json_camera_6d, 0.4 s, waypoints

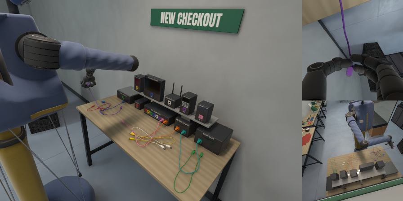R -654 -146 1648, -39 49 78, -88 6 -48, 0, tips 0 -13 159, 15 3 159, -15 12 161. Base. Camera 787, 6 -89 -45
{"arm": {"position": [-0.654, -0.146, 1.648], "rotation": [0.280, 0.869, -0.409, -0.878, 0.059, -0.475], "gripper": 0.000, "thumb": [0.000, -0.013, 0.159], "index": [0.015, 0.003, 0.159], "middle": [-0.015, 0.012, 0.161]}, "base": [0.000, 0.000, 0.000]}

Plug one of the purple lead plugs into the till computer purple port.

{"arm": {"position": [-0.659, -0.150, 1.653], "rotation": [0.279, 0.870, -0.406, -0.878, 0.060, -0.474], "gripper": 0.000, "thumb": [0.000, -0.010, 0.158], "index": [0.015, 0.002, 0.159], "middle": [-0.015, 0.009, 0.160]}, "base": [0.000, 0.000, 0.000]}
